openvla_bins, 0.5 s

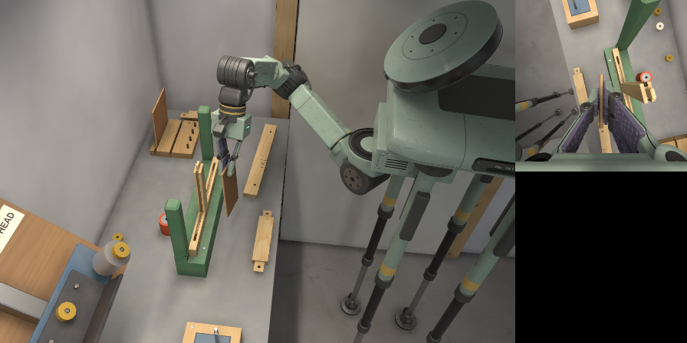R -76 -8 1102, -11 89 44, -93 -24 26, 5. Base. Camera 1059, 1 -71 -71

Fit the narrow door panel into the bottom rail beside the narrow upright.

72 152 108 123 94 101 1 128 128 128
